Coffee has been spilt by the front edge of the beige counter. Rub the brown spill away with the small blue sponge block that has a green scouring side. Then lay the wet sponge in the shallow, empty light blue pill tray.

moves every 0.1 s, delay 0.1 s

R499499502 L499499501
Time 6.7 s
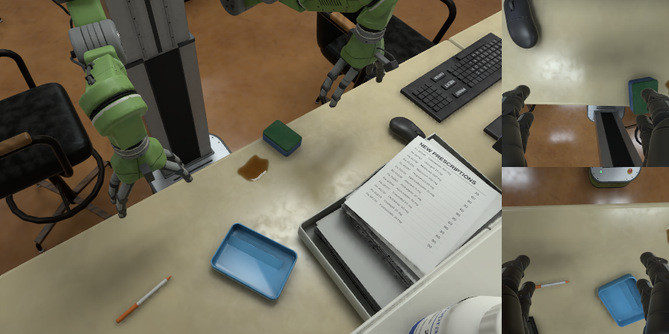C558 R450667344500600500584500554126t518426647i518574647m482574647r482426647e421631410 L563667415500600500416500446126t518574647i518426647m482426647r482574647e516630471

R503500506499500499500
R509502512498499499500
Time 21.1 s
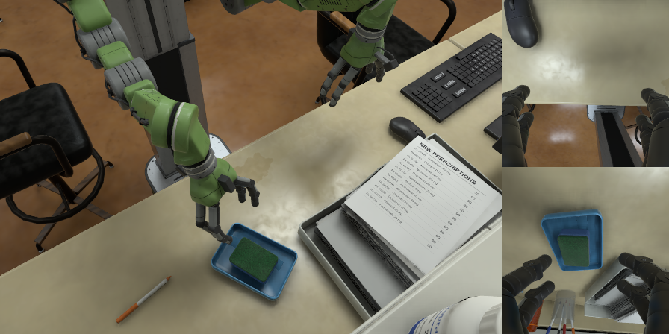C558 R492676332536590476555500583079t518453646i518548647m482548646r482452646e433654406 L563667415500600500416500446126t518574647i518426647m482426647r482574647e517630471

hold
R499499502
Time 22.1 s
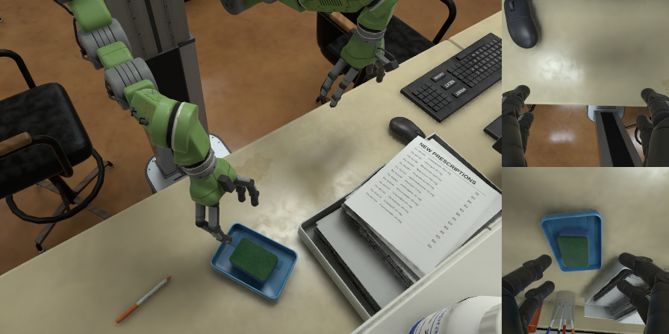C558 R492676332535591476555500583079t518453646i518548647m482548646r482452646e433653406 L564667415500600500416500446126t518574647i518426647m482426647r482574647e516630471

hold
hold
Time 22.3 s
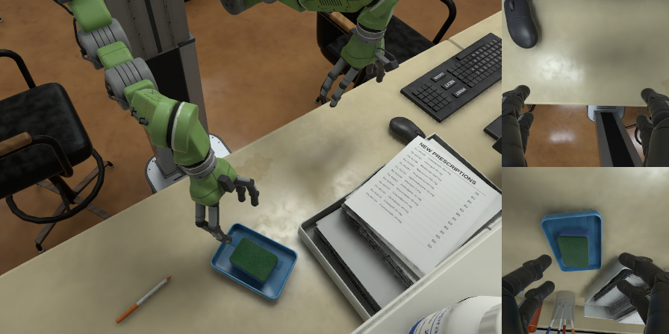C558 R492676332535590476555500583079t518453646i518548647m482548646r482452646e433653406 L564667415500600500416500446126t518574647i518426647m482426647r482574647e516630471

hold
hold
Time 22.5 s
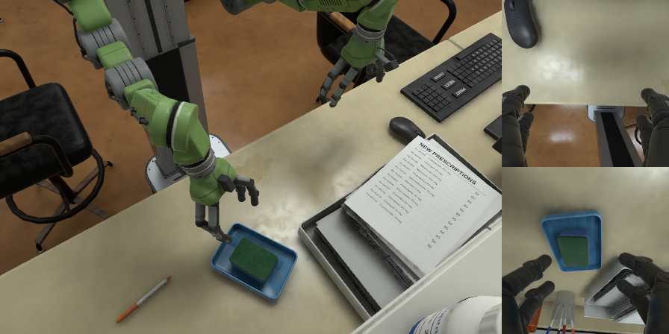C558 R492676332535590476555500583079t518453646i518548647m482548646r482452646e433654406 L563667415500600500416500446126t518574647i518426647m482426647r482574647e516630471

hold
hold
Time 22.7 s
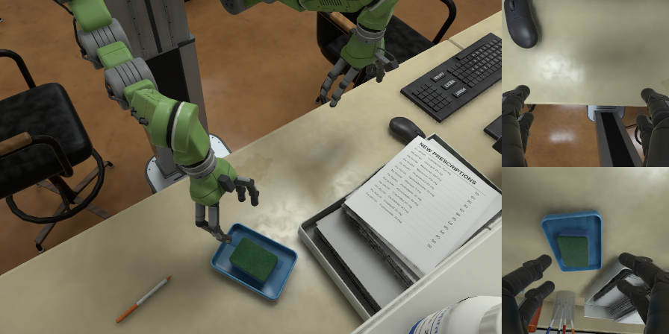C558 R492676332535591476555500583079t518453646i518548647m482548646r482452646e433653406 L564667415500600500416500446126t518574647i518426647m482426647r482574647e516630471

hold
hold
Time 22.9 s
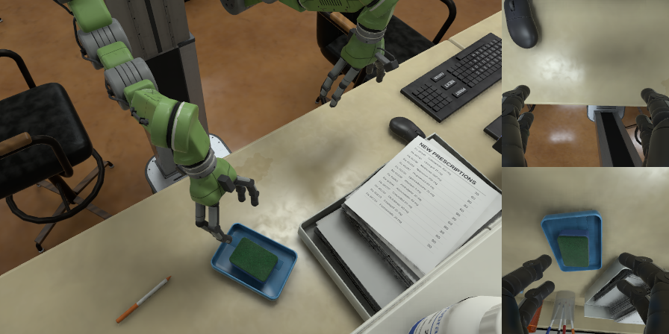C558 R492676332535591476555500583079t518453646i518548647m482548646r482452646e433653406 L564667415500600500416500446126t518574647i518426647m482426647r482574647e516630471

hold
hold
